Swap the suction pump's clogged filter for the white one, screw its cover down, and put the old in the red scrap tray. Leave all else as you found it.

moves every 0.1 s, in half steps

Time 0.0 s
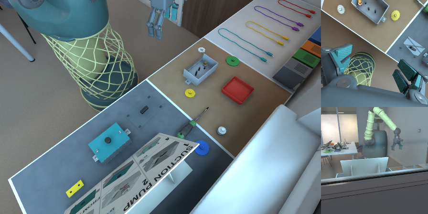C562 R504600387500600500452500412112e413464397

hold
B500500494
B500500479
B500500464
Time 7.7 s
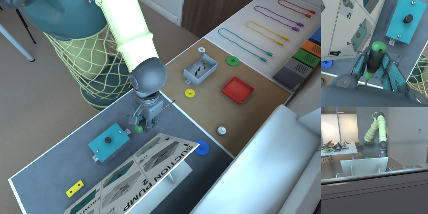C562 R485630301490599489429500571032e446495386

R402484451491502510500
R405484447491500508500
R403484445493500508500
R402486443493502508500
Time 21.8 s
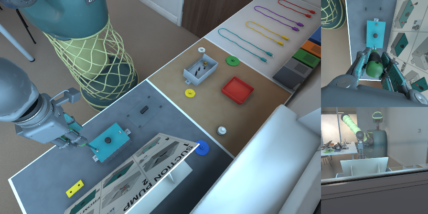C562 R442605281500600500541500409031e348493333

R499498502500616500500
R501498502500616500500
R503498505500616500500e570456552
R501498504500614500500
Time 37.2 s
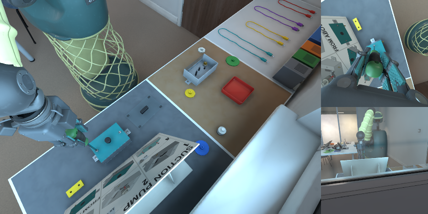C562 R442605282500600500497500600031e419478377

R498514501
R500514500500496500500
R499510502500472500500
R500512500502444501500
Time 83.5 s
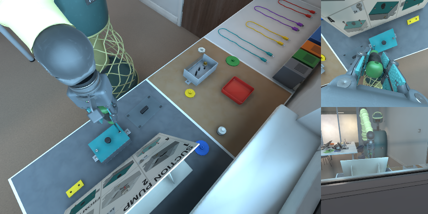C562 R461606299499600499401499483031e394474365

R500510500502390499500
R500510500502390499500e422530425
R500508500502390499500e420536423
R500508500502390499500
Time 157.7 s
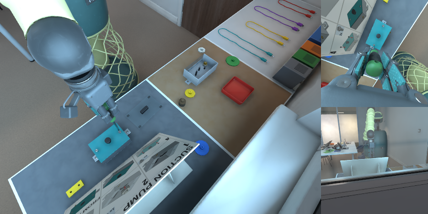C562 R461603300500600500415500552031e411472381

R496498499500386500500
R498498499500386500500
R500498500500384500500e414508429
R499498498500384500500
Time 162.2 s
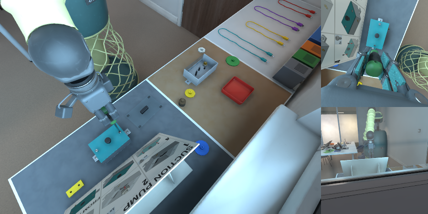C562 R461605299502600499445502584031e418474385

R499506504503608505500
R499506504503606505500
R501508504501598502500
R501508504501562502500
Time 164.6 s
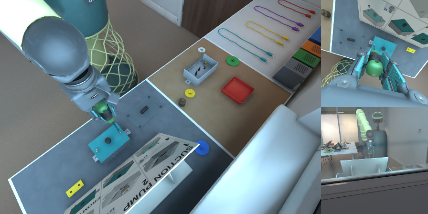C562 R460603299500600500439500421031e381476356

R502498501500384500500
R502498499500384500500
R501500498500386500500e436550434
R502500501500386500500
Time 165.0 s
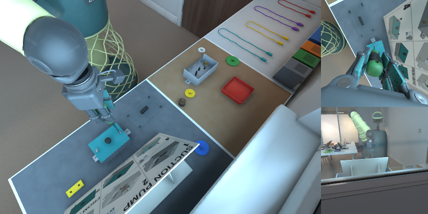C562 R460603299500600500521500402031e366485342

R502498501500386500500
R502498501500388500500
R502500501501394498500e458552450
R502500501501418498500
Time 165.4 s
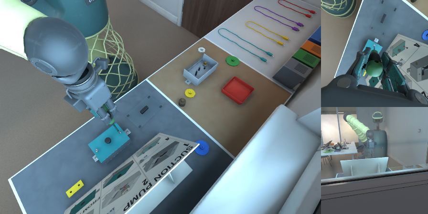C562 R461603298500600500587500451031e356496330

R501500502500444500500
R503498503498472499500e491516487
R501498502500492500500
R499498502500498500500
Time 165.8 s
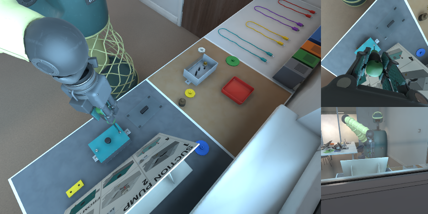C562 R461603298500600500597500475031e354500327

hold
hold
hold
R499502502
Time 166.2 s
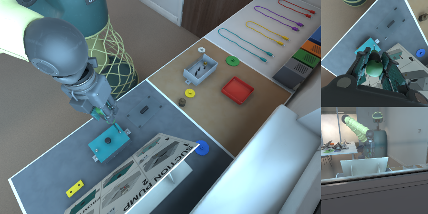C562 R461603298500600500597500475031e354500327

R502508501
R502512501
R501514502500504500500
R499510502500528500500
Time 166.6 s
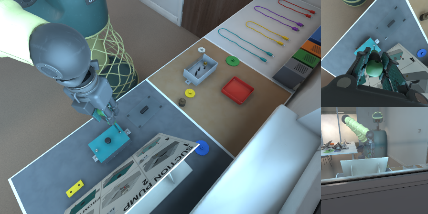C562 R461606299500600500597500474031e355500326

R500502500500556500500
R500500500500582500500
R499500502500598500500e538454542
R499500502499606502500
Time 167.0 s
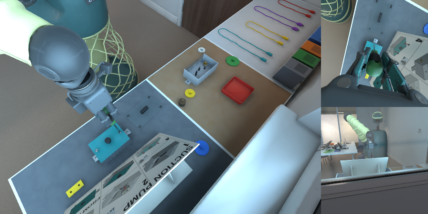C562 R461606298501600501567500426031e360493333

R499502502499608502500e551452552
R499502502499608502500
R498502501499608502500
R498502501499608502500
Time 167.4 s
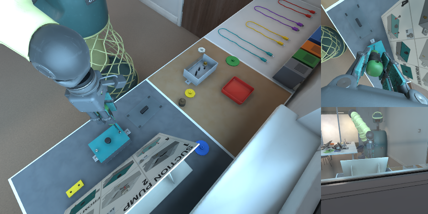C562 R461606299501600500492500400031e371482345

R499502502499608502500e566466559
R499502502499608502500
R499504502499608502500
R499504504499608502500
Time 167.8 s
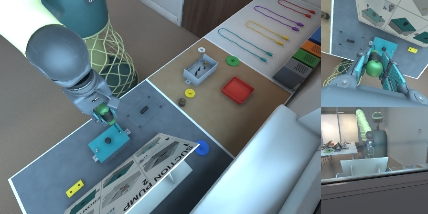C562 R460606299501600501422502438031e385475358

R501504504499606504500
R501504502499608504500
R499504502499608504500e585496564
R499504502501608504500
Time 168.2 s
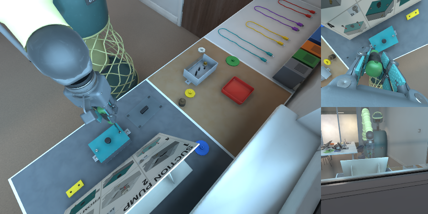C562 R461606299502600500401502515031e400472371

R499504504501608504500
R499506504501608504500
R501506504501606504500
R499506504503606505500
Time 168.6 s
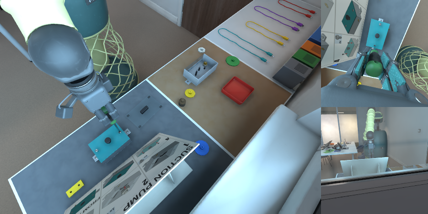C562 R461605299502600499443502582031e418474385

R499506504503608503500
R499506504503608503500e580536548
R501506504501600502500
R501506504501562502500
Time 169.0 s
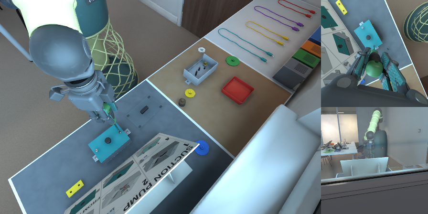C562 R461605299501600499519500598031e434481396

R499506504501522502500
hold
hold
R499500502
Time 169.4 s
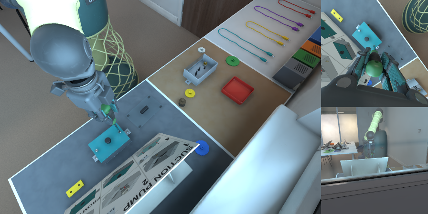C562 R461605299501600499529501596031e436482398

R499492502501494502500
R499488502501472502500
R499488502502444501500
R499492502502414501500
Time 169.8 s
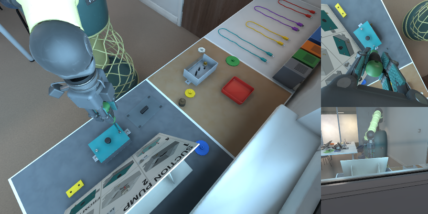C562 R461604300500600500508500600031e432480396

R498496499500394500500
R498496499501386498500
R499496502502386499500e411474435
R500498500500386500500
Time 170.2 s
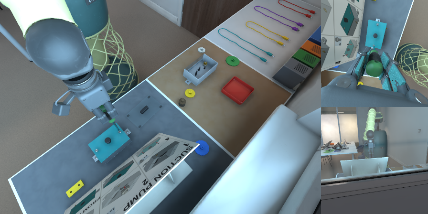C562 R460603300500600500432500573031e415473384

R501498498500384500500
R500498500500384500500
R498498499501386498500e412500431
R498498499501386498500
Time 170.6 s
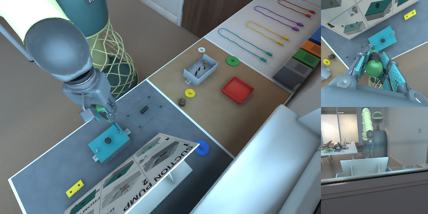C562 R460603299500600500400500495031e397472370

R499498498500384500500
R501498498500384500500e421522429
R502498499500386500500
R502498499500386500500e426534431
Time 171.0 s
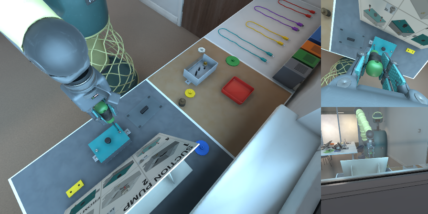C562 R460603299500600500440500420031e380476355

R502498501500384500500
R502498501500384500500
R502500501500386500500e437548436
R502500501500386500500
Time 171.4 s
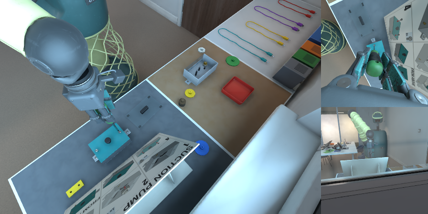C562 R461603299500600500523500403031e366485341

R502500499500386500500
R502498501501386498500
R501498502501394498500e458552452
R499500502498418499500
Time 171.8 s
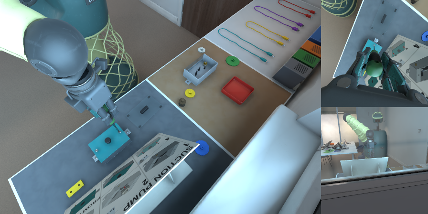C562 R461603298500600500588500452031e356496330

R502500501500444500500
R503498503500472500500
hold
hold
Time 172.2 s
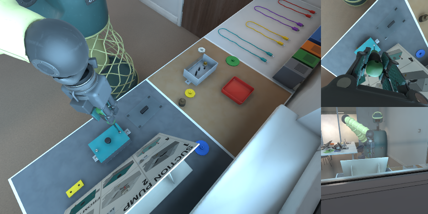C562 R461603298500600500597500477031e354500327

R500498500500500500500
hold
hold
hold
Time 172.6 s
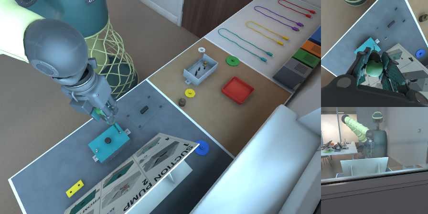C562 R461603298500600500597500477031e354500327

R501504504
R501508504
R501512502e502508494
R499514502500504500500e504508495
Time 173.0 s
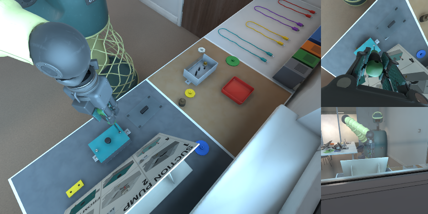C562 R461605299500600500597500477031e354500326

R499510502500526500500e509492505
R500504500500554500500e518476518
R502502501500582500500
R500502500500600500500
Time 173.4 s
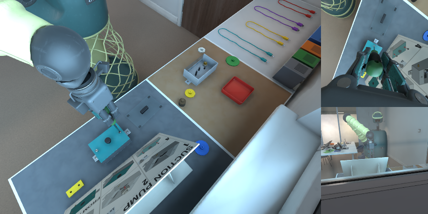C562 R461606299501600501576500435031e358496330

R500502500499608502500e544450548
R498502499499608502500
R498502501499608502500
R498502501499610502500
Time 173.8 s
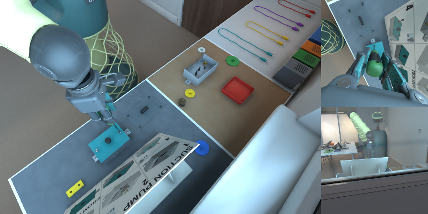C562 R461606299501600500504500400031e367485341

R499504502499608502500e564460558
R499504502499608502500
R498504501500608500500
R499504502499608502500
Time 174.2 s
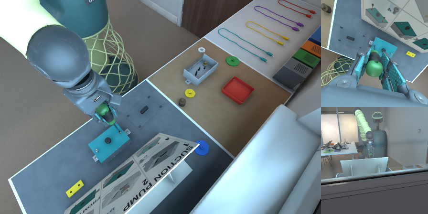C562 R460606299501600501429501429031e380477353

R499504504499608502500
R501504504499608504500
R499504504499608504500e583488566
R499506502501608504500
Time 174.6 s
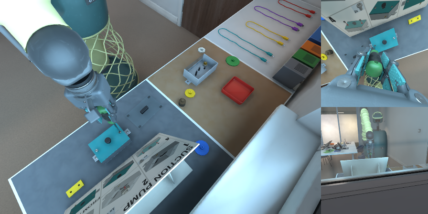C562 R460606299502600500400502504031e396473367

R499506502501608504500
R499506504501608504500
R501506504501608504500
R501506504503608505500
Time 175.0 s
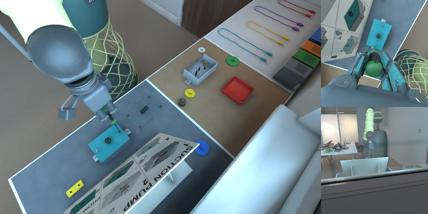C562 R461606299502600499435502576031e412473381

R499506504503608505500
R499508504503608505500e584530554
R501508504503608503500
R501508504501602502500
